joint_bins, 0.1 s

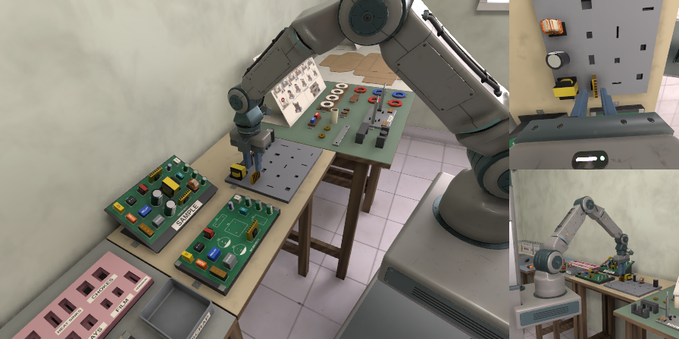R joints -25 41 -14 93 12 48 84, 596 152 873, 0 0 -100, -98 -22 0, 24. Torso joints 493. Base. Camera 99 608 1398, 57 -53 -63, -73 -68 -9

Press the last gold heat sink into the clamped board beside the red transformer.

128 130 128 128 128 126 128 55 128 128 128 128
